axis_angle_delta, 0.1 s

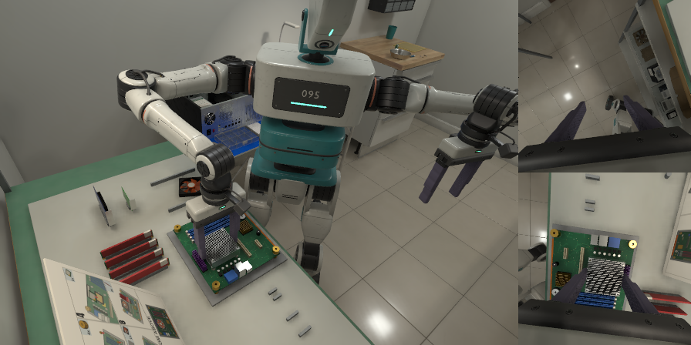R 480 -176 72, 2 1 -100, 70 -71 1, 79. L 299 368 198, 0 0 -100, 45 -89 0, 90. Base. Camera 949 -45 703, -78 -7 -63, -15 99 7

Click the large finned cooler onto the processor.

right position: 0.0 0.0 0.0; rotation: 0.86 0.51 0.00 0.5; gripper: 8.9
left position: 0.1 0.0 0.1
base: 0.0 0.0 0.0
